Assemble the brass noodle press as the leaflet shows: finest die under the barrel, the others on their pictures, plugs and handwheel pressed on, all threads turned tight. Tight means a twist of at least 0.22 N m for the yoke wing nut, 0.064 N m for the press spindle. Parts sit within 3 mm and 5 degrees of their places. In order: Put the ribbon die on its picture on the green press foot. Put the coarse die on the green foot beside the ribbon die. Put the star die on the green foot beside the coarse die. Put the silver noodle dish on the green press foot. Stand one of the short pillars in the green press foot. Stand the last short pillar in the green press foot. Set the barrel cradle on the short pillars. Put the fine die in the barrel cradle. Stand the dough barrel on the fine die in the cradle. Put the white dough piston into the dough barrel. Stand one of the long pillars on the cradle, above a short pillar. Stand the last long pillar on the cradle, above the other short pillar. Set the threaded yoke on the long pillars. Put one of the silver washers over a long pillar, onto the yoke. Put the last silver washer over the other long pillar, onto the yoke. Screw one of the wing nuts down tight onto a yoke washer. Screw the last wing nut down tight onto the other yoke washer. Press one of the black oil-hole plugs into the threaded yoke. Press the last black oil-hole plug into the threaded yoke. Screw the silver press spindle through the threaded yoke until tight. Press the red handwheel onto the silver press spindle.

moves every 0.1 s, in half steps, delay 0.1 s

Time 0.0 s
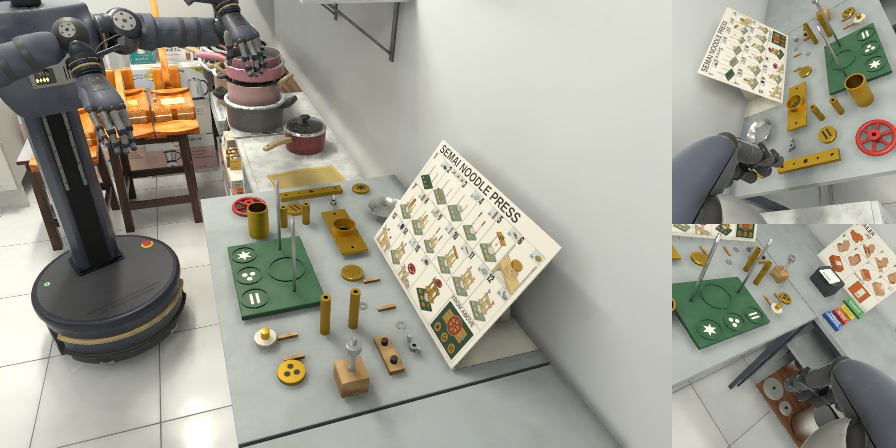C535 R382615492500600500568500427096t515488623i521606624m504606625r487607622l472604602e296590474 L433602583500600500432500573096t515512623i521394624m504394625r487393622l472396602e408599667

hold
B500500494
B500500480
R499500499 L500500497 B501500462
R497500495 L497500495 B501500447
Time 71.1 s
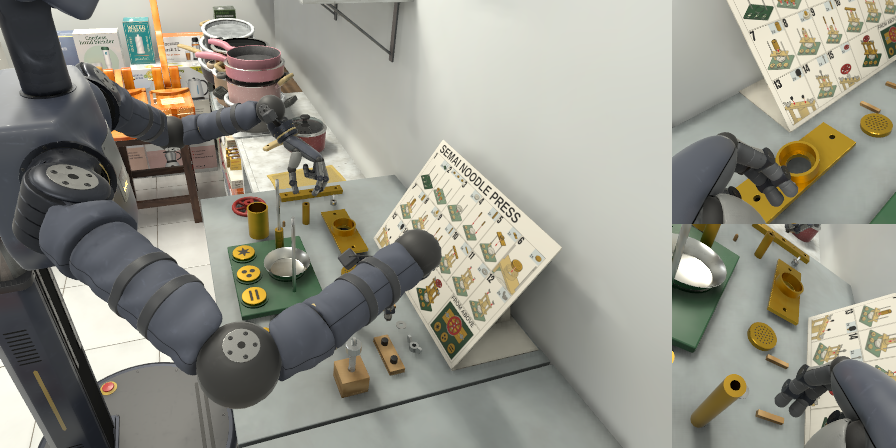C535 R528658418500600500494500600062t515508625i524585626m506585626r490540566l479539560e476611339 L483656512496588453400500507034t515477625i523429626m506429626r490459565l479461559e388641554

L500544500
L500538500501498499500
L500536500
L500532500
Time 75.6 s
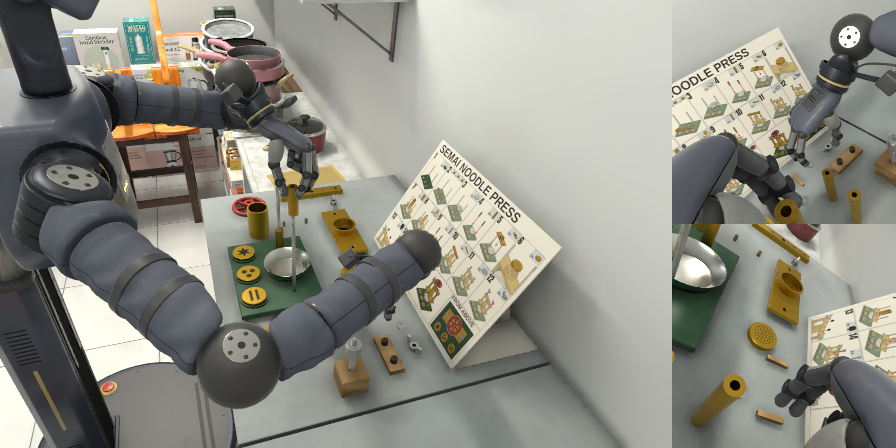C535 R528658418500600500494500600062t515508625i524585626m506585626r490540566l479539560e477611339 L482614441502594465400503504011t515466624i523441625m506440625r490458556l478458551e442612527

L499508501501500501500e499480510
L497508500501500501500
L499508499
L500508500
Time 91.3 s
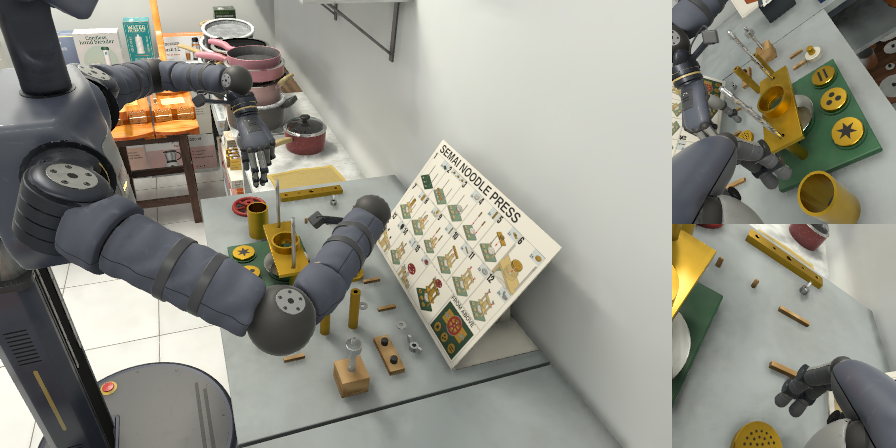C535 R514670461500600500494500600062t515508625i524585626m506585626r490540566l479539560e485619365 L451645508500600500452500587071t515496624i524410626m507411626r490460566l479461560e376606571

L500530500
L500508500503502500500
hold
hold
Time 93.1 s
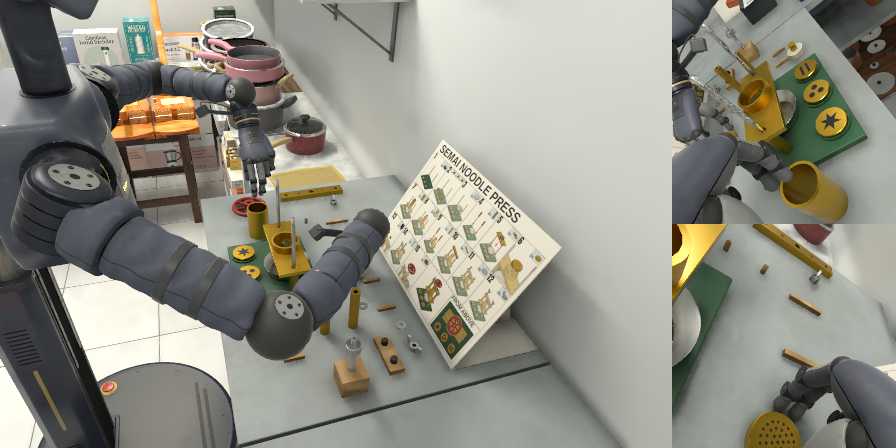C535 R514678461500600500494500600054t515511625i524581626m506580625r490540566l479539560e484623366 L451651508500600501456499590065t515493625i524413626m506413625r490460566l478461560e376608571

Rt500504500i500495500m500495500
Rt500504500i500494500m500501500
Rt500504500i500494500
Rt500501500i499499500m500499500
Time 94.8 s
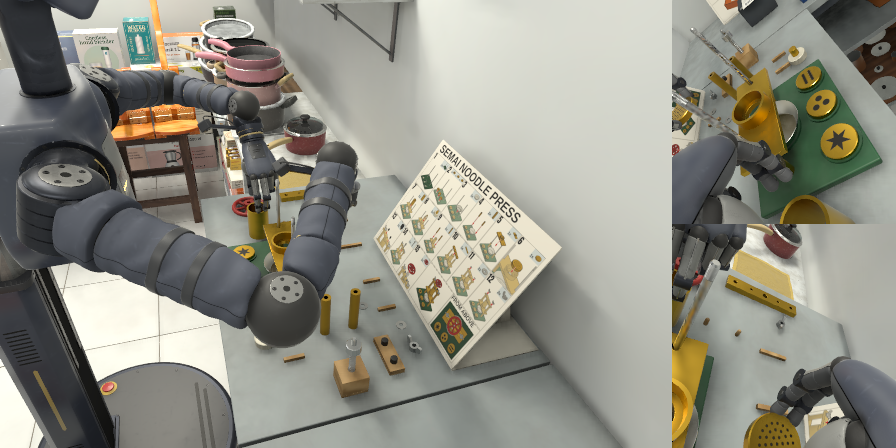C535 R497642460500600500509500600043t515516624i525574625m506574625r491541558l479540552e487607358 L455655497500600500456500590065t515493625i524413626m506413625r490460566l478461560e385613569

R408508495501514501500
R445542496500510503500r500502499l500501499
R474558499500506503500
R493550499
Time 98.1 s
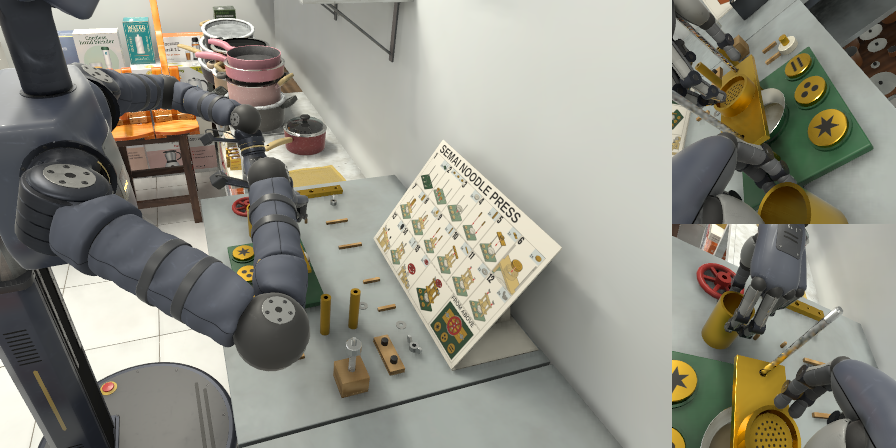C535 R473649454501600500513500599059t515509625i524584626m506584625r490541565l479539559e484612353 L454663497500600500456500590045t515483624i524424625m507424626r490460560l479460554e384616568

R436486394500460500500 L485438457500492500500r500499497l500500498
R446486387499456501500 L475426432500486500500
R477490382500454503500 L472418418500482500500
R513496380500452503500 L474418415500482500500m499513496r499499499l500499499
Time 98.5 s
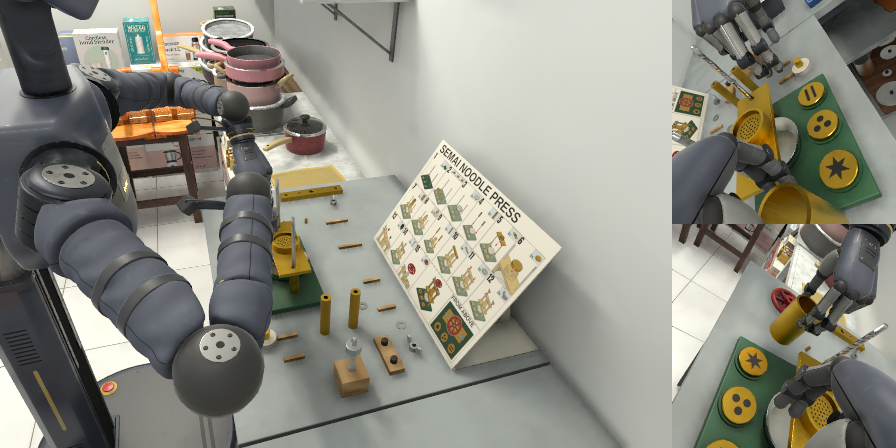C535 R462646432501600500483500599059t515509625i524584626m506584625r490540566l479539559e473605332 L451650486500600500449500586045t515483624i524424625m507424626r490459557l479460552e388614568

R543508386499452501500 L497424411500478500500e606484466
R554526401499456501500 L528432412500476500500e628480448
R542560438499466501500 L567454426499476501500r500499499l500499499e620480441
R521588473499474501500 L596478441499478501500
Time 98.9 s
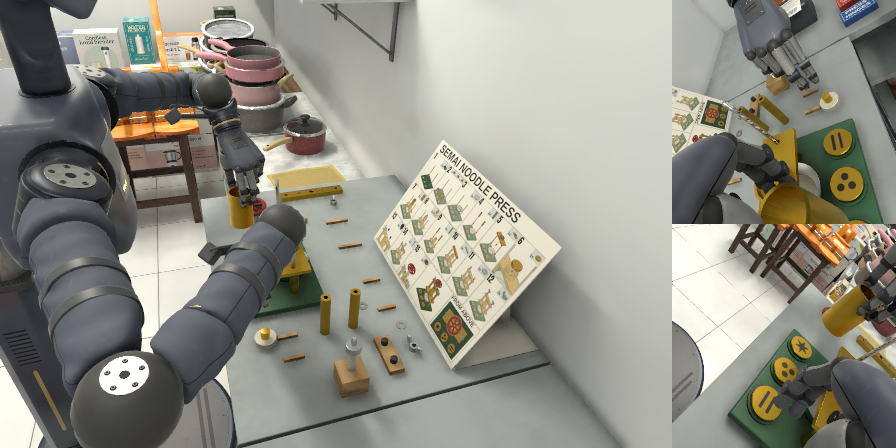C535 R470650410501600501453500588059t515509625i524584626m506584625r490540566l479539559e457598317 L453634468500600500437500577044t515483624i524424625m506424626r490459557l478459551e409611561

R505582494499486501500 L605490458500480500500
R500558500 L595498469500484500500
R497530500 L564510480499488499500
L533518490
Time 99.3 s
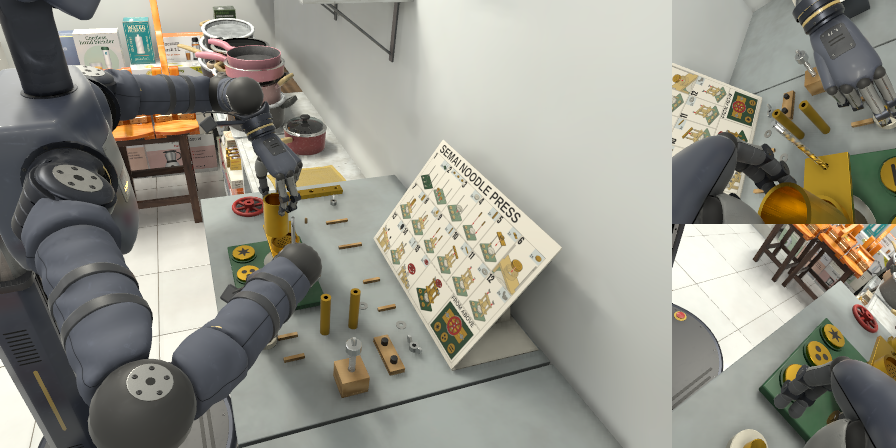C535 R471665408500600500445500584059t515509625i524584626m506584625r490540566l479539559e458602318 L473633459499600500427499568044t515483624i524424625m506424626r490458556l478458551e427609548

L513514498
hold
hold
hold
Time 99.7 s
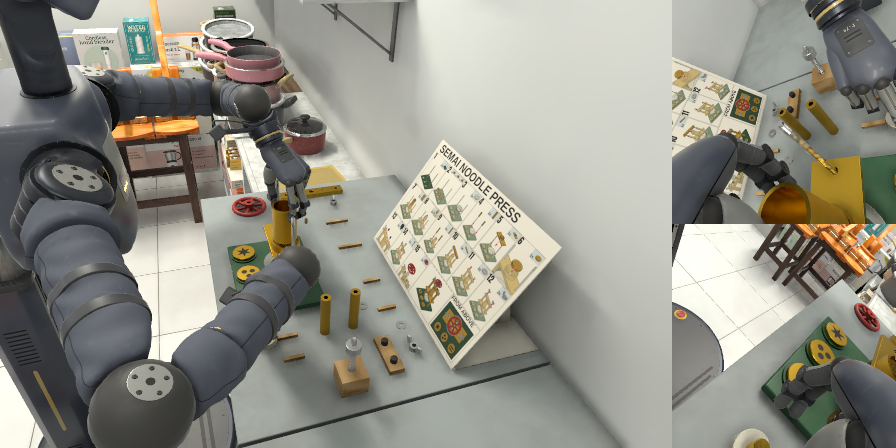C535 R471665408500600500445500584059t515509625i524584626m506584625r490540566l479539559e458603318 L476636458500600500426500567044t515483624i524424625m506424626r490458556l478458551e429611546

L500498500
hold
R500508500500498500500t500508500i500492500m500492500 L499502501
R500524500t500512500i500488500m500488500 L499510501501498499500
R499536501t500511500i500488500m500488500 L500514500
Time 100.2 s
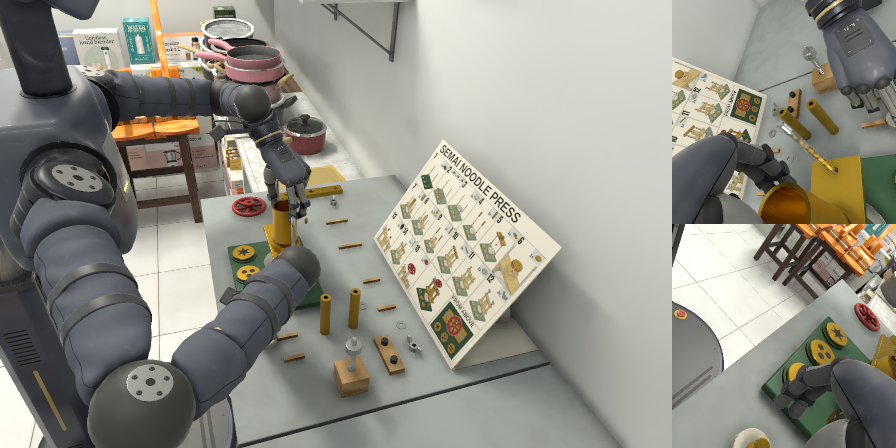C535 R471666408500600500445500583056t515511625i524582626m506582625r490540566l479539559e458603318 L476636458500600500426500567044t515483624i524424625m506424626r490458556l478458551e429611546

R497536500t500509500i499494500m500495500 L500516500503500500500
R499526501t500503500i499496500m500496500 L500512500
Rt500503500i500498500
R500502500t500505499i500496499m500496499r500500499
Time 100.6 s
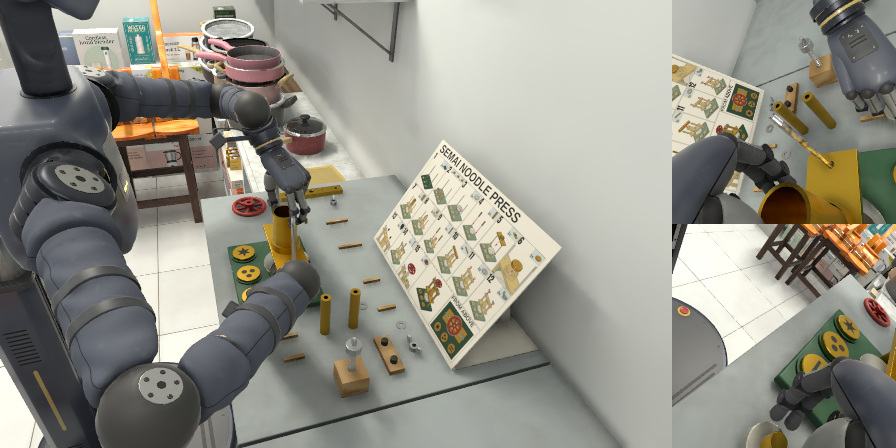C535 R471673408500600500445500583032t515523625i523570626m506571625r490540566l479539559e459605319 L476640459500600501425499566044t515483624i524424625m506424625r490458556l478458551e428612546

Rt500502500i500499500m500499500r499500500
Ri500501500
hold
Rt500504500i500496500m500496500 L500502500t502480496i498510498m500510497r500499500
Rt500506500i500495500m500495500r501500500 Lt501493499i499503499m500503499
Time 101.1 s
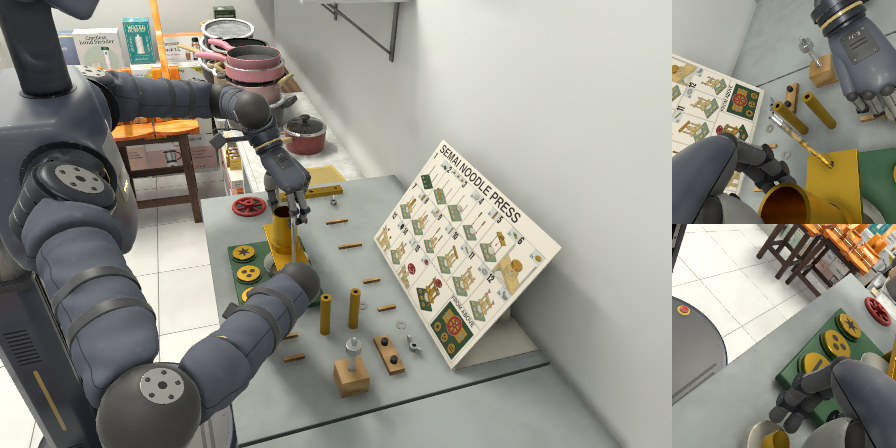C535 R471673408500600500445500583028t515525625i524569625m506568625r489540566l478539559e459605319 L476640459500600501425499566044t515483624i524424625m506424625r490458556l478458551e428613546

Ri500495500m500495500 Lt500501500i500499500m500499500r500501500
Rt500505500i500495500m500495500 Lt500502500i501498500m500498500r500501500
Rt500505500i500495500m500495500 Lt500503500i501497500m500497500
Rt500505500i500495500m500495500 Lt500503500i500496500m500496500
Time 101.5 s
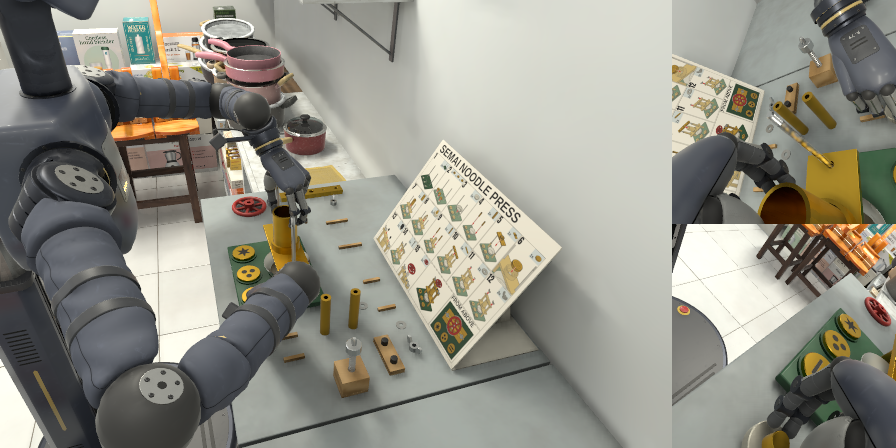C535 R471673408500600500445500583018t515531625i524564625m506563625r490540566l478539559e459605319 L476640458500600501425499567048t515485624i524422625m506423625r490458556l478458551e428613546

Rt500500499i500494500m500499500 Lt500507500i500493500m500493500r500500503l500501504
Rt500504499i500498499m500498499 Lt500505500r500501503l500501503
Rt500510497i499497498m500496498r500500499l500500499 Lr500501507l501502505
Rt501516495i499496498m500494497r500500497l501500497 Li499499500l500500503
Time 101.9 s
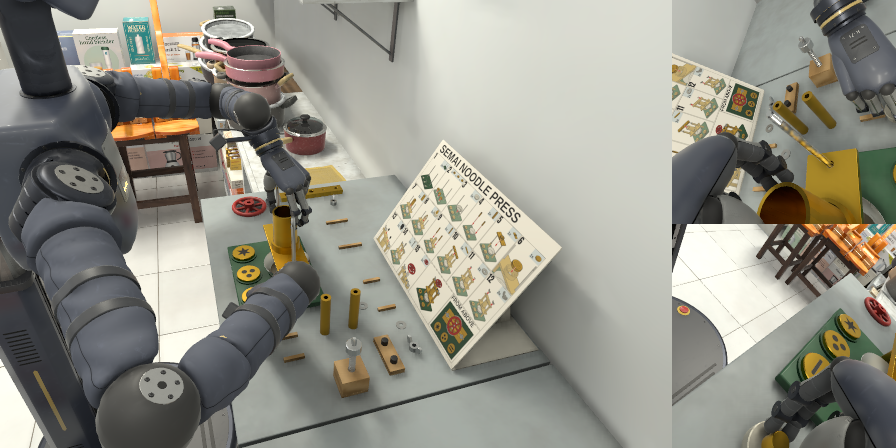C535 R471673408500600500445500583012t515532625i524558626m506560626r490540566l479539559e459605319 L476640459500600501425499566061t515492624i524415625m506416625r490459559l478459553e428613546

R500496500t501512497i499496499m499495498 L499494501l500499503
R496476504t501511497r500500497l501501497 L499470501r500500502l500500502
R493452510i499495498m500494497r500500497 L499442501500502500500t500499500r500500502
R483430525i499494498l500500498 L495412512500506500500
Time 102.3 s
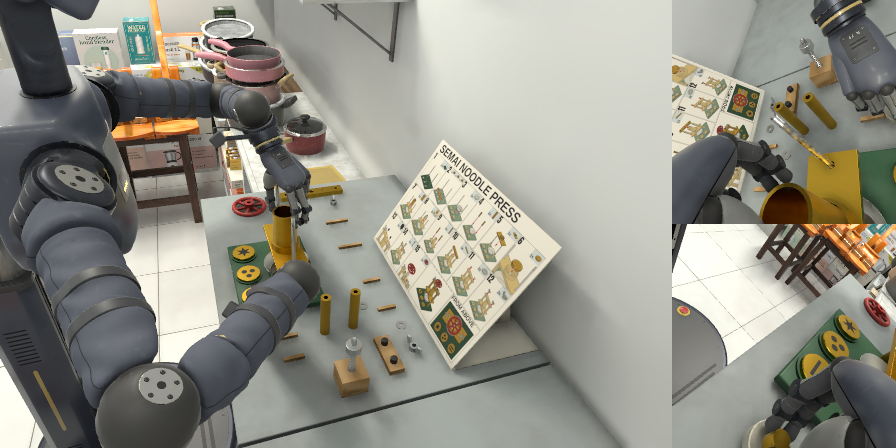C535 R471671409500600500445500583010t515535624i524559626m506560626r491540563l479540556e459605319 L476638459500600501425499566063t515492624i523414625m506415625r490459564l478459557e429611546

R474414541r500500497l500500498 L489400530500510500500l500500501
R467402551t501511496l500500498e532486524 L477430573500514500500r500500501
R465396554t501512496r500501497l500501498 L466474612499518501500
R465394557m499493497l500501498 L465508632499518501500l501501501
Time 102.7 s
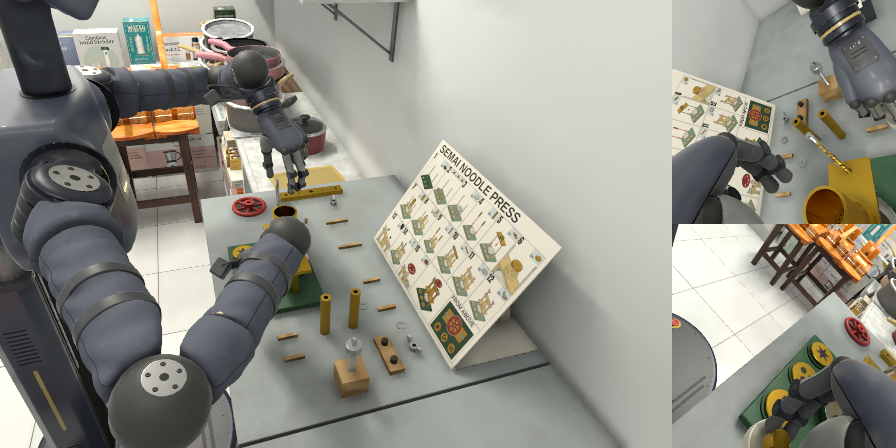C535 R466654416500600500445500583010t515534624i524559625m507560625r491540559l479540554e463602322 L474620466501600502430499571062t515492624i523414625m506415625r490459566l478460559e426602551

R469396561t501514496i498493498 L476524634499518501500
R490406571m499492497r499501499l500501499 L497544626501520501500
R510422584r499501499l500501499e576480595 L515562618501520501500
R535450596e569482603 L527576613500518503500
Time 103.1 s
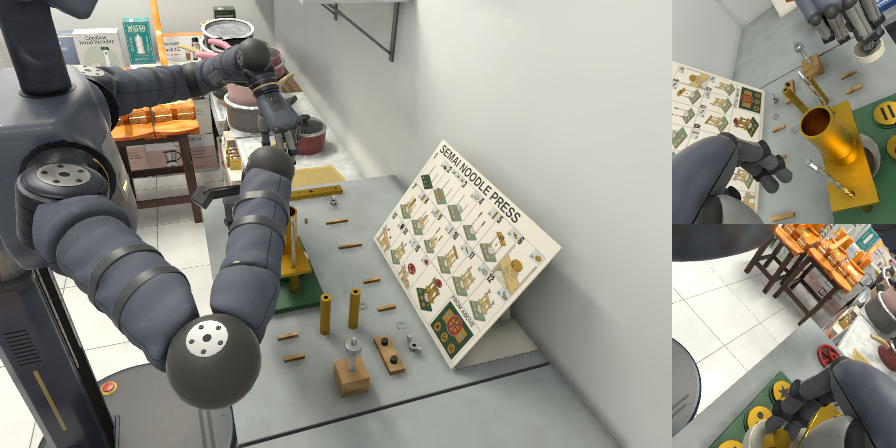C535 R460632429501600500445500583010t515535624i524559626m506560625r490541557l479541552e475600334 L469624494501600501441500581062t515492624i523414625m506415625r490460566l479461559e404607564

R555474600 L534580609500516500500
R562490596m500493497r500502499 L535582604500518500500
R558500582 L535582604501518501500
R543514554 L535580604503518500500
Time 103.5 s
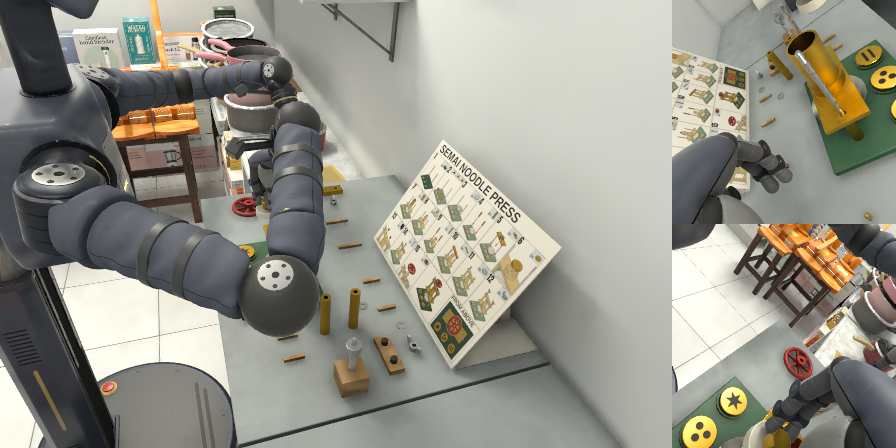C535 R470624450499600500445500583009t515535624i523559626m506560625r490542556l478542551e488597356 L475641517500600500452500588062t515492624i523414625m506415625r490460566l479461559e395612566

R524522530 L535580602501518499500
R509516511 L531578595501516499500e532512486
L527572584501514499500
L518564551503510500500
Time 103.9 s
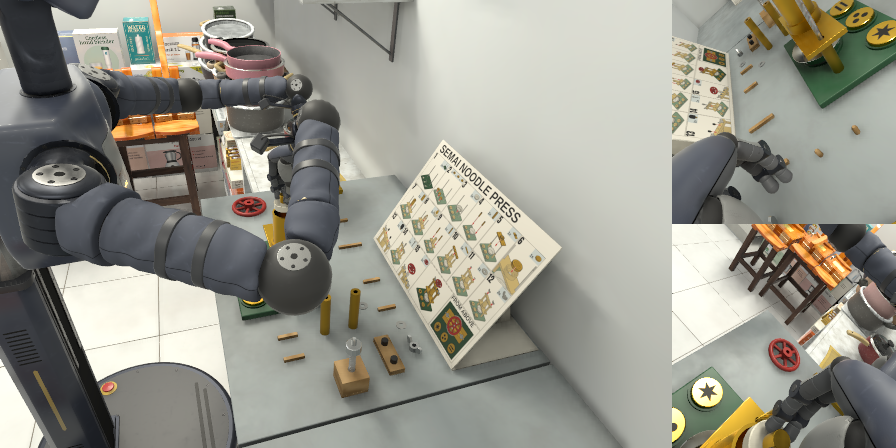C535 R476627458500600500445500583010t515535624i523559626m506560625r490543556l478542551e490599364 L482657537499600500462500593062t515492624i523414625m506415625r490460566l479461559e399617563

L508554521503504500500
L502530504
R499500499 L500508500
hold
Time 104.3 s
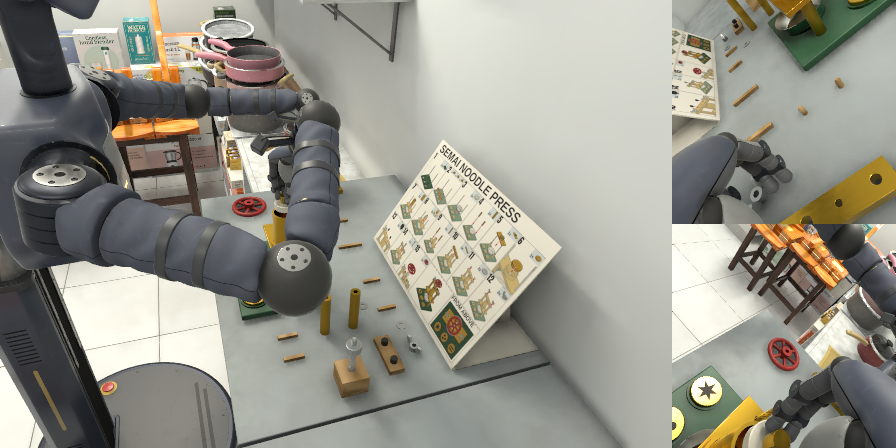C535 R476628458500600500445500583010t515535624i523559626m506560625r490543556l478542551e490599364 L485670546500600500467500594062t515492624i523414625m506415625r490460566l479461559e403620561

hold
hold
hold
R499508499
R500516497
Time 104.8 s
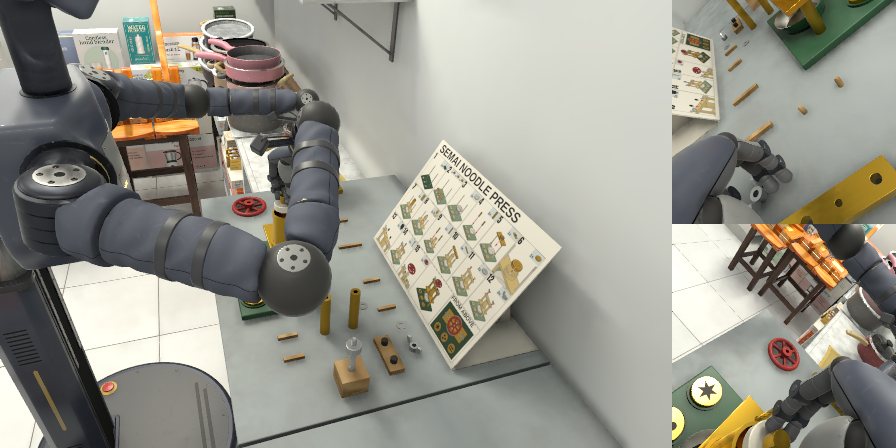C535 R476628458500600500445500583010t515535624i523559626m506560625r490543556l478542551e490599364 L485670546500600501467499594062t515492624i523414625m506415625r490460566l479461559e403620561

R501520499
R501520499
R500520500
R500520500
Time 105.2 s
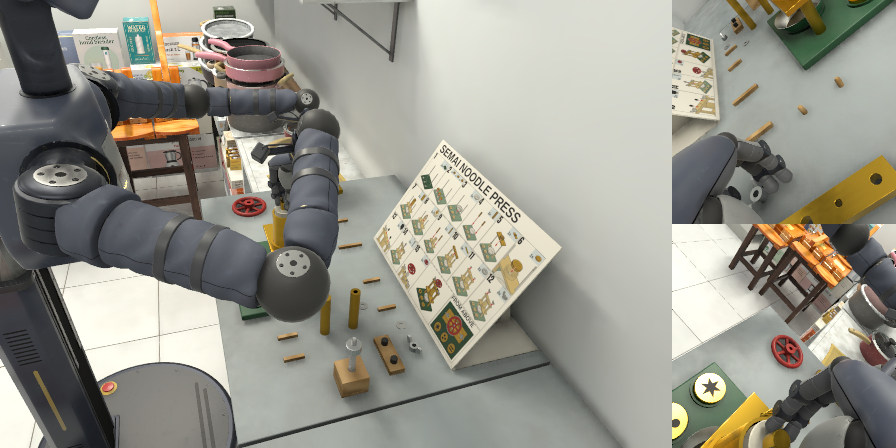C535 R476632458500600500445500583010t515535624i523559626m506560625r490543556l478542551e490601363 L485670546500600501467499594062t515492624i523414625m506415625r490460566l479461559e403620561

hold
R500504500
hold
hold
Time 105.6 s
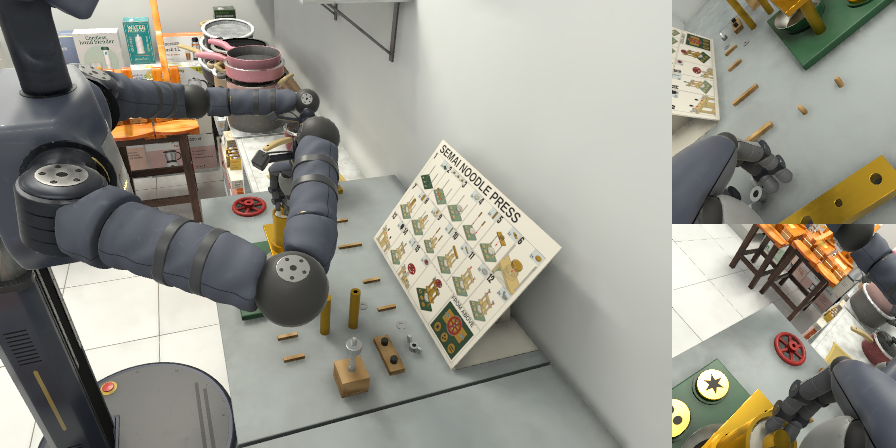C535 R476634458500600500445500583010t515535624i523559626m506560625r490543556l478542551e489603363 L485670546500600501467499594062t515492624i523414625m506415625r490460566l479461559e403620561

Rt500507498i499496499m500497499
Rt500501500i500499500m500499500
Rt500499500i500501500m500501500
Rt500497500i500503500m500503500
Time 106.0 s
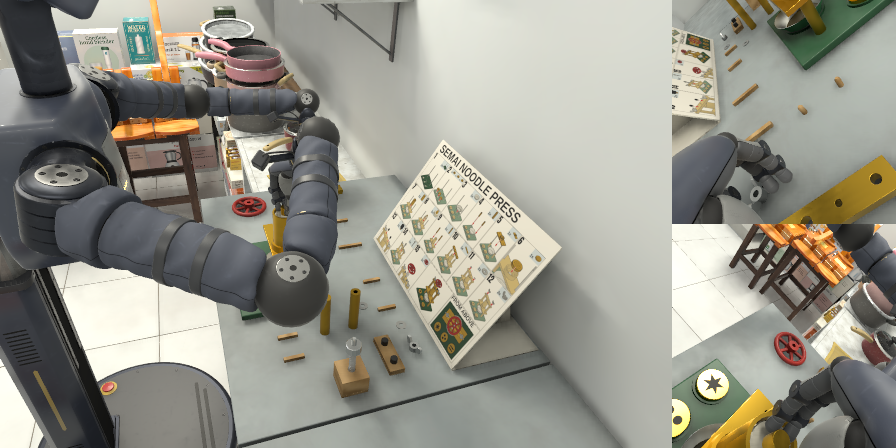C535 R476635458500600500445500583011t515534625i524559626m506560626r490543556l478542551e489603363 L485670546500600501467499594062t515492624i523414625m506415625r490460566l479461559e403620561

Rt500497500i500504500m500504500
Rt500495500i500505500m500505500r500499502l500499501
Rt500496500m500502500r500500504l501498505
Rr500499504l500499503
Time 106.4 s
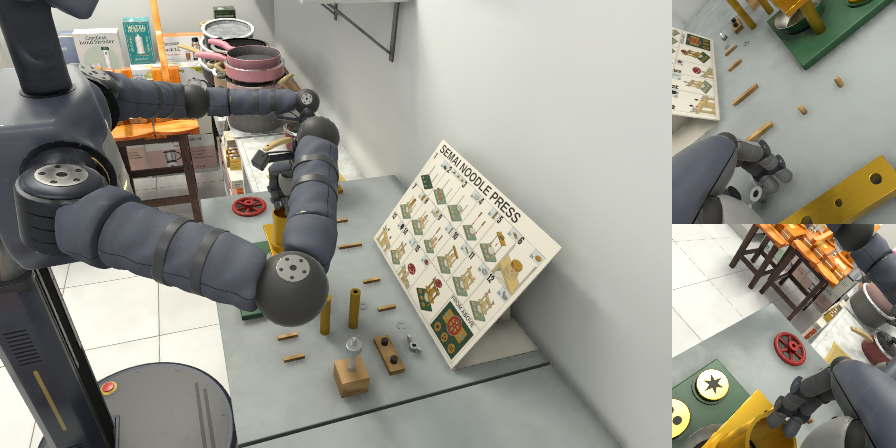C535 R476634458500600500445500583019t515530625i524564626m506565626r490543557l478541552e489603363 L485670546500600501467499594062t515492624i523414625m506415625r490460566l479461559e403620561

Rt500497500r500497504l501498504
Rt500497500r500497504l501498503
Rr500499505
R499498499t500496500i500501499l500500502
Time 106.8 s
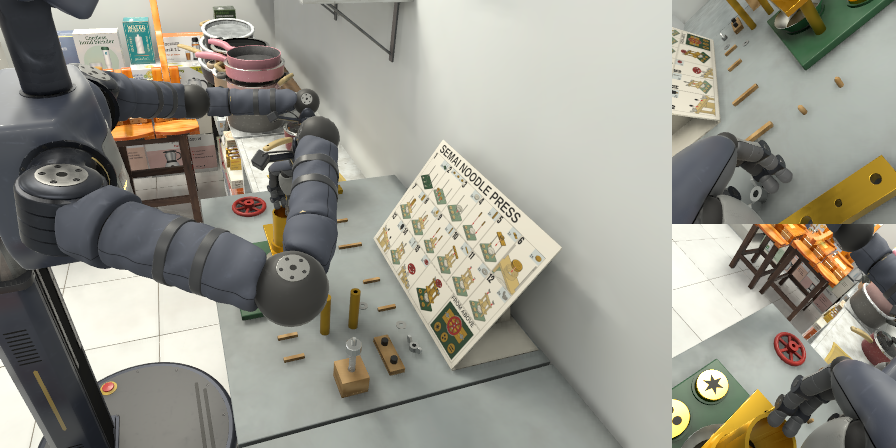C535 R476634458500600500445500583020t515530624i524565626m506565626r490540563l479539557e489603363 L485670546500600501467499594062t515492624i523414625m506415625r490460566l479461559e403620561

R499484499r500500502e501488499
R500462500r500500501l500500501e504474504
R505442486500498503500t500500501l500500501
R512430463499496501500t500502501i500500501
